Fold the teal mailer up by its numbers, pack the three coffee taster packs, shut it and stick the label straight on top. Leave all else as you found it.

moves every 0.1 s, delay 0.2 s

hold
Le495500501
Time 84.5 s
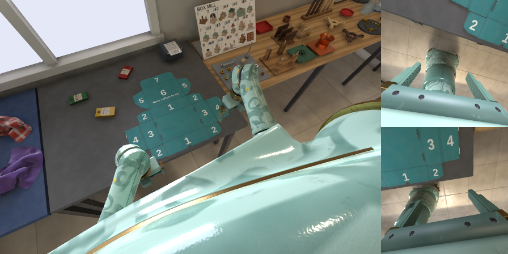C561 R542669352499600499587501549110e555614281 L461677288501600500588499548110e447615216 E470561

Le486500503
Le482499504
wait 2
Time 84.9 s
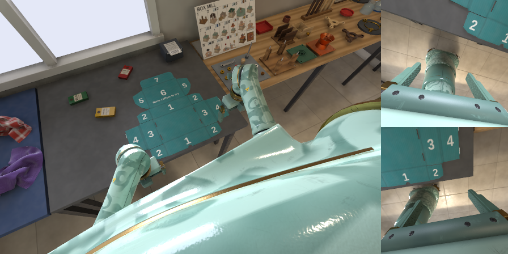C561 R542669353499600499587501549110e555614282 L461677288501600500588499548110e443615217 E470561

hold
hold
B502499499
B506496498
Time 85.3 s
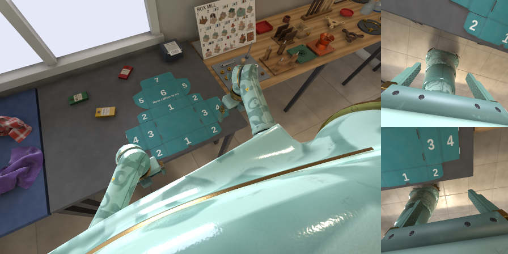C561 R542669353499600499587501549110e555614282 L461677288501600500588499548110e442615218 E470561

B512492497
B517488495
B522485493
B526482492
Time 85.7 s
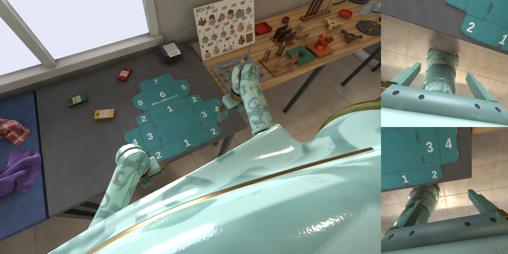C561 R542669353499600500587501549110e555614281 L461677288501600500588499548110e442615217 E470561

B529480492
B530479491
B531479491
B531479491
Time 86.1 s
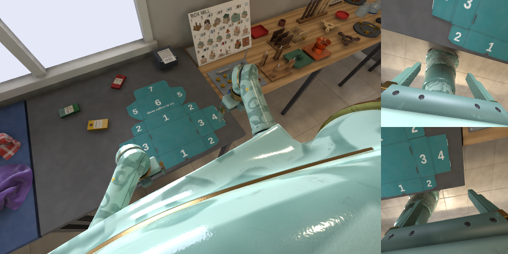C561 R542669353499600500587501549110e555614282 L461677288501600500588499548110e442615218 E470561

B529480492
B527482492
B523485493
B519487494
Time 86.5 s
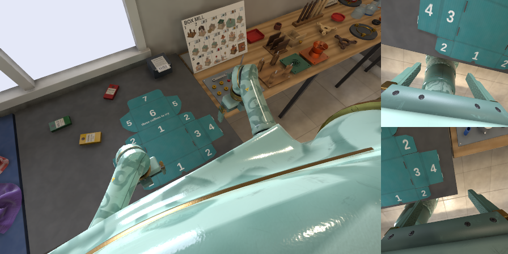C561 R542669352499600499587501549110e555614281 L461677287501600500588499548110e442615217 E470561

B514491496
B508495498
hold
hold
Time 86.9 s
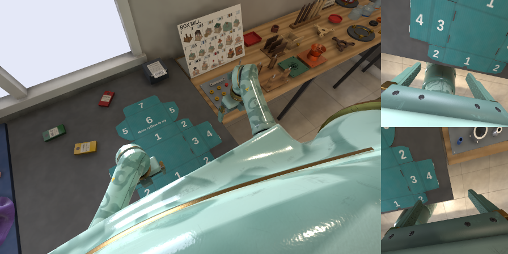C561 R542670352499600499587501549110e555614281 L461677287501600500588499548110e442615217 E470561

L500499498
hold
hold
R510487522510493495474e493500502
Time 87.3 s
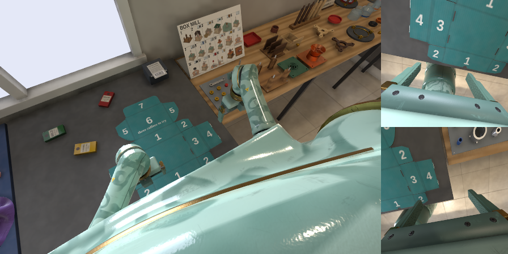C561 R542669353499600500587501549110e555614282 L461677288501600500588499548110e442615218 E470561

R521473543520487489500
R523465550523485487500
R523462550522485485500
R522459549521485484500e511496510
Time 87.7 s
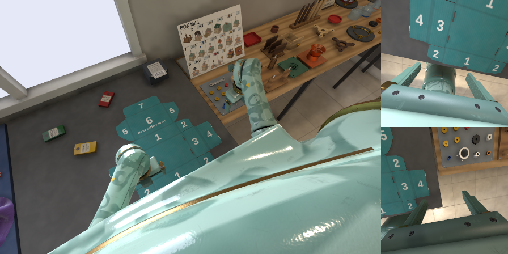C561 R549660367510597523578478559084e554613284 L461677288501600500588499548110e442615218 E470561

R519455546521486484500e513496510
R517451542521486483500e513496509
R515448540520487481500e513495509
R513447536519487480500e513494510
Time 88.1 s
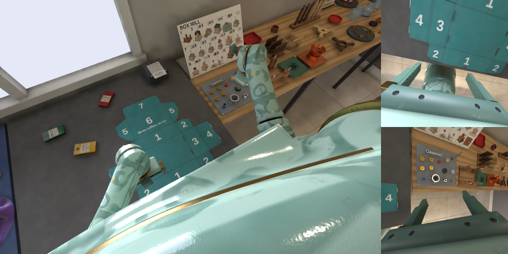C561 R558641387524581554555443561084e559611288 L461677288501600500588499548110e442615217 E470561

R511445534518488479500e513494510
R508443530518488478500e514493511
R506440527518489477500e515492511
R503438523517489476500
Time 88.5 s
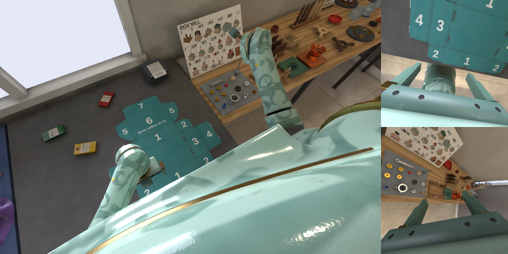C561 R562621401532557575526418551084e563609292 L461677288501600500588499548110e442615217 E470561

R500437520517490475500
R496437517517491474500
R492436513516491472500e516488512
R487436509516492470500e518486512
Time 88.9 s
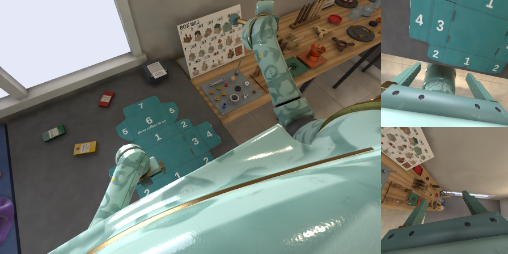C561 R563590412533519592480406526084e570604298 L461677288501600500588499548110e442615218 E470561

R484437505516493469500
R479439501516493467500
R474440497517494466500
R471445493517496465500
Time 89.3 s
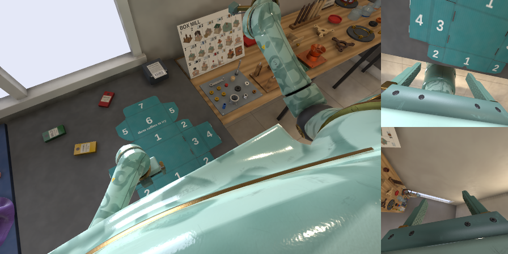C561 R556563414523483596437423501084e578598303 L461677288501600500588499548110e442615218 E470561

R468451490516497465500
R464457488515497465500
R461464486515498465500
R459471484516499464500
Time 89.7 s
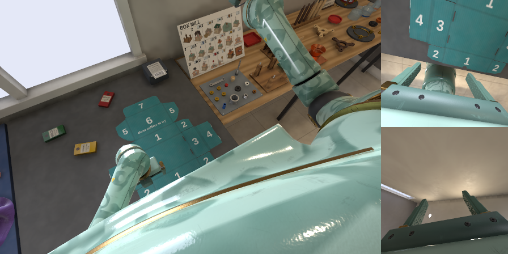C561 R542541411500454589407468484084e583592308 L461677288501600500588499548110e442615218 E470561

R458477482516499464500
R457484481515500465500
R456490481516500465500
R457496480517500465500
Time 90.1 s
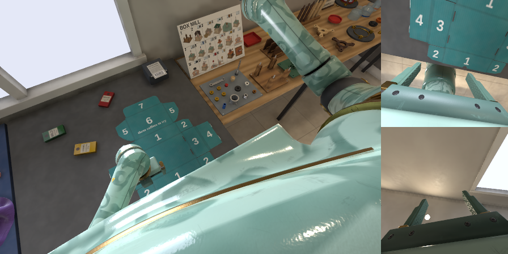C561 R524531404471443577405525482084e587585312 L461677288501600500588499548110e442615218 E470561

R458501480517501465500e510481509
R459507480518501465500e510479510
R461512480518500465500e508480509
R463517480518500466500e505484507
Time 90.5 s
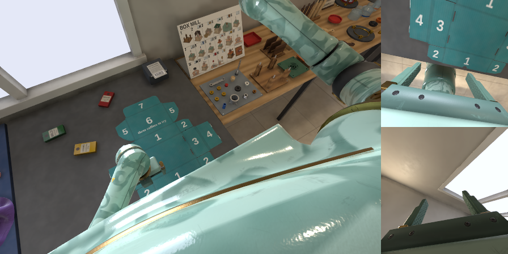C561 R505531395442448563431573497084e591578316 L461677288501600500588499548110e442615218 E470561

R465521480519500467500e503487506
R468525480520499467500e501489506
R471528481520498467500e497498503
R475531483521498467500
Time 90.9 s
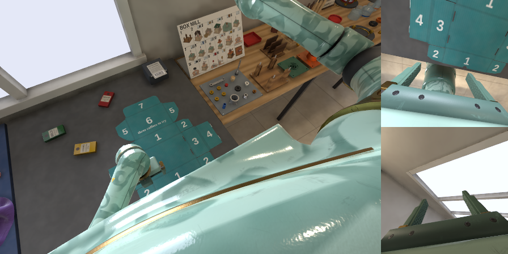C561 R490541387420468551475594522084e592572318 L461677288501600500588499548110e442615218 E470561

R478534483521497467500
R483537485521497467500
R487539487521496468500
R492539489521495468500
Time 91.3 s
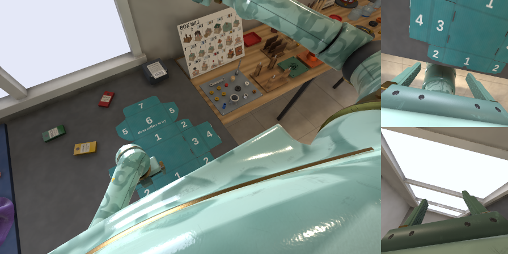C561 R481556380409496542520584551084e591570320 L461677288501600500588499548110e442615217 E470561

R496540490520494468500e497494505
R500541492520494467500e496497504
R504540494520493467500
R508538495519492468500
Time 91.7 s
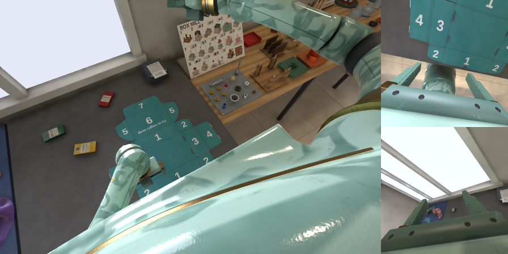C561 R478574376412529538547546575084e591568322 L461677288501600500588499548110e442615217 E470561

R512538496519491468500
R516536498518490467500
R519533500517489467500
R522530501516489467500
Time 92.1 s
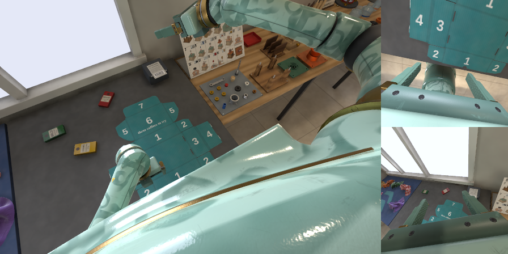C561 R482589375425554539548503588084e590565323 L461677288501600500588499548110e442615218 E470561

R523526501515489469500
R515514500509493480500
R506504500
hold
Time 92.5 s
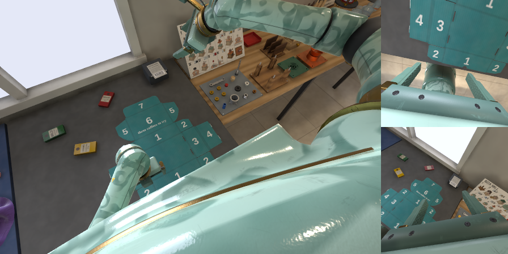C561 R492601375450575544524464590084e588563326 L461677288501600500588499548110e442615217 E470561

hold
R513508501506495486500
R523517499510489473500 L499498502501502500490
R515522481504488477500 L496487513504514499500
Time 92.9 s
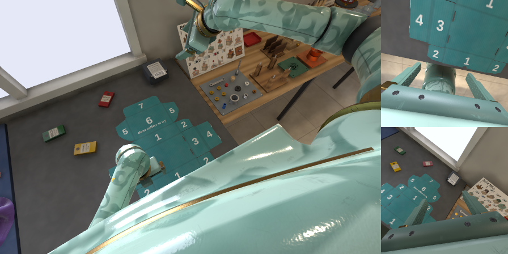C561 R494603375455577545518459589084e587562326 L461677288501600500588499548110e442615217 E470561

R502524460496490485500 L492475526508527498488
R495526450493491489500 L489470532510533497500
R494526448492491490500 L489469532511534497490
R494526447491491490500 L489469532511534497500
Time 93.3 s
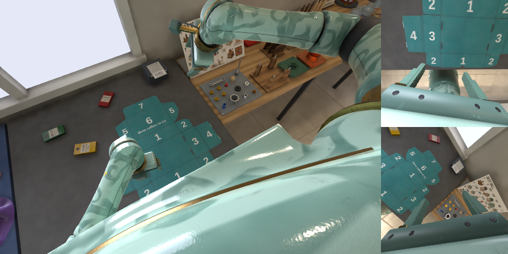C561 R498611364469587540493457590084e586563327 L459670295504600508597494523090e438614220 E470561

R495526447491491490500 L490469532510534497490
R495527447492491490500 L490470532510534497500
R495527447492491490500 L489470532510534497490
R495527447492491489500 L490469532511533496500
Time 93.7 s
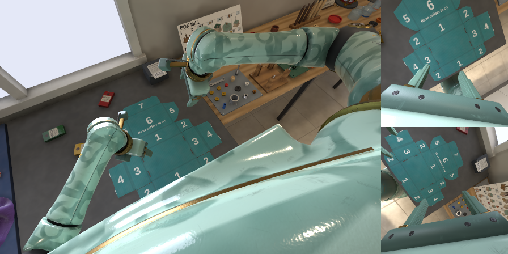C561 R495624338480595523473472592084e579569328 L454655311517596520593491464070e423608231 E470561

R495527447492491490500 L489469532511533496490
R496527446491491490500 L489469532511534497500
R497525450492491490500 L491471530510532498500
R498515469495495494500 L495482518506520499500
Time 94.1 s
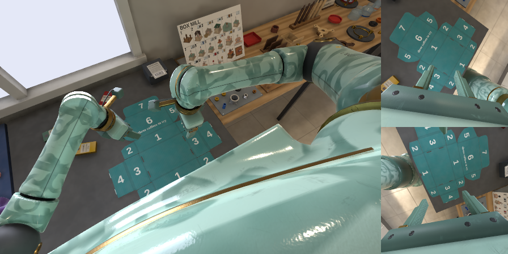C561 R493636315493599509457488590084e568578327 L449642325534592522562496422050e416600243 E470561

L498494506
hold
L501499499
hold
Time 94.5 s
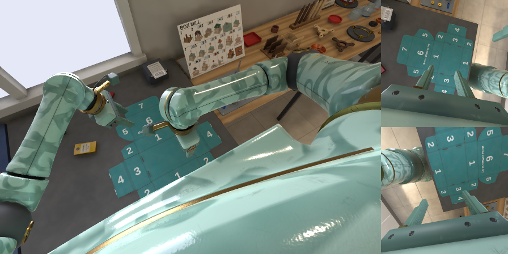C561 R492640307498600505453495588084e563581326 L448637330538590520548500412050e414595248 E470561

R499500500
hold
L499500499
hold
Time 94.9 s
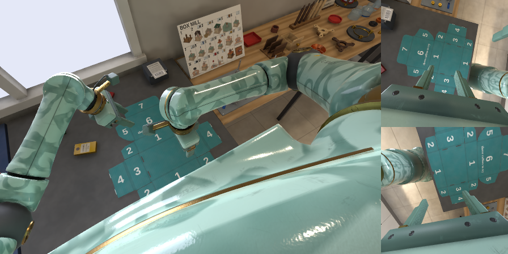C561 R492640307498600505453495588084e563581326 L448637330538590521548500412050e415596248 E470561

L500500499
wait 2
R500501500 L500501500
R500504500e499502502 L500504500e498504500
R500509499e499505504 L501509500e496508500
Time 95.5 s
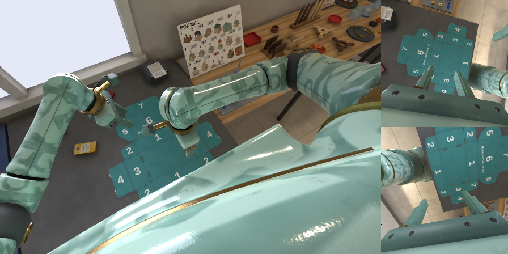C561 R492640307497600505453495588084e563581326 L448637330538590521548500412050e414596247 E470561

R500514499e499510504 L500514500e494513500
R500518500e499515503 L500518500e494517500
R501522500e499519503 L500523499e495520500
R500525500e499521502 L500526499e496521500
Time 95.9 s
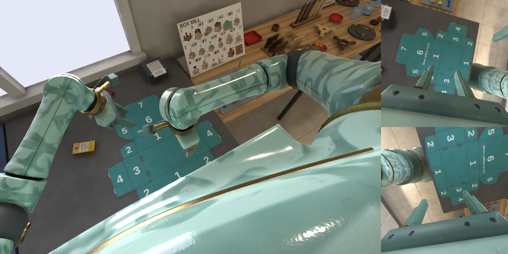C561 R492641307497600505453495588084e562580328 L448637330538590521548500412050e413596247 E470561

R500526500e499521501 L500526500e497521500
R500523499e499520502 L500523500e497520500
R500520499e499519502 L500520500e496520500
R500520499e499520502 L500519500e496520500
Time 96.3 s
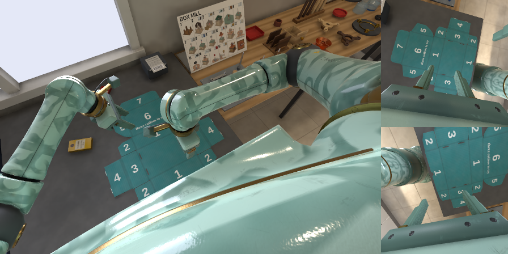C561 R493642306498600505453495588084e562580328 L449639329538590521548500412050e412596247 E470561

R500519500e499519503 L500519500e496520501
R500520500e499519503 L500520499e496520500
R500520500e499519502 L500520499500500499500e496520500
R500520500e499520502 L500520500e496520501
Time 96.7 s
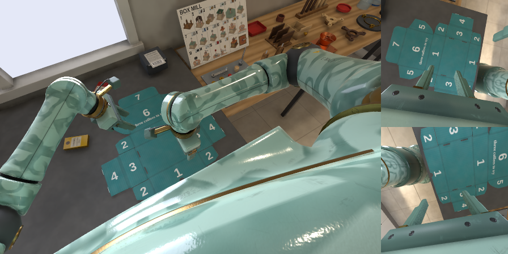C561 R493642305497600505453495588084e562579328 L449639328538590521548500412050e410595246 E470561

R501521499e499521503 L500521500e496520501
R501520499e499520503 L500520500e496521501
R500520500e499520503 L500520500e496521501
R500520500e499520503 L500520499e496520501
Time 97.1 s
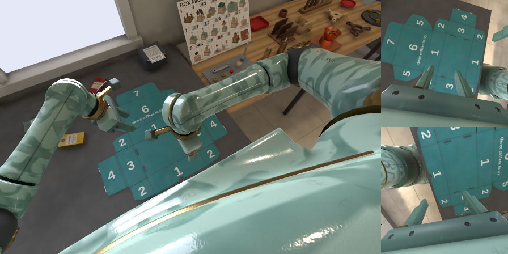C561 R494642304498600505453495588084e563579328 L450639327539590521548499412050e409595245 E470561

R500520500e499520503 L500520499e496520501
R500520500500499500500e498520503 L500520500e496520502
R500520499e498520504 L501521500e495520502
R500520499e498520504 L501520500e495520502
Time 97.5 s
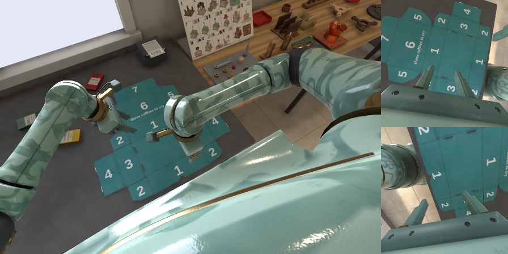C561 R495642303498600505453495588084e563579327 L450639325539590521548499412050e408595244 E470561

R500520500e498520504 L500519500e495520502
R500519500e498520504 L500518500e494519502
R500518500e498519505 L500518499e493519502
R500516500e498518506 L500516499e492518502
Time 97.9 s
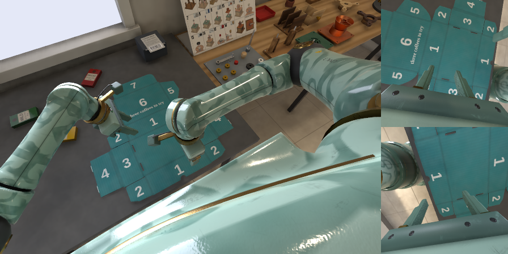C561 R496642301498600505452495588084e563579327 L452639323539590521548499412050e407594243 E470561

R500512499e498515506 L500512500e492515503
R500507499e498508504 L500507500e494508502
Re499502502 Le496501501
hold
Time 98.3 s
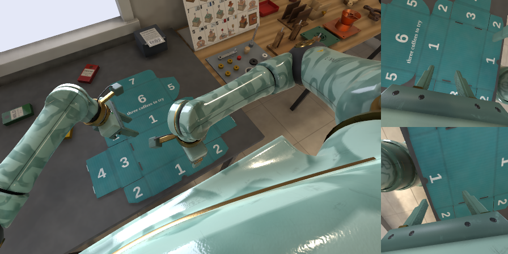C561 R497640299497600505452495588084e564576327 L453637321539590521548499412050e406592242 E470561

hold
L500500500
hold
R501503500 L505503501501500500500
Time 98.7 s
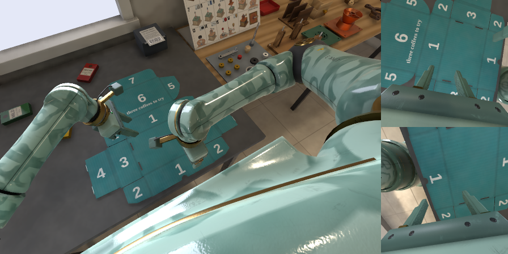C561 R497640298498600505452495588084e563576328 L453637321539590521548499412050e405592242 E470561

R503512497 L521513505502501499500
R505521495500501500500 L536523510502501498500
R505525494 L541526511502500497500
R505524495 L537526510502500497500
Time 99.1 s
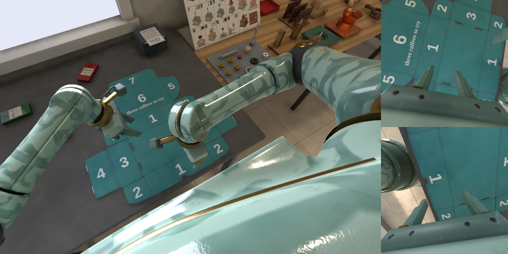C561 R498643298498600505452495588084e564579326 L459640323540589522547500412050e411594244 E470561

R503520496 L527523507502500498500
R502517498 L517520504
R501515499 L508517501501500499500
R500511500 L502515500
